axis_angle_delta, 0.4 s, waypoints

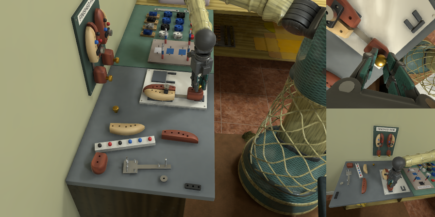R 492 -433 96, 0 0 -100, -88 48 0, 25. Base. Camera 1351 99 953, -53 -46 -71, -66 75 2

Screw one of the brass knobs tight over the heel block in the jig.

position: 0.0 0.0 -0.2; rotation: 0.09 0.08 -0.99 0.6; gripper: 3.7
base: 0.0 0.0 0.0
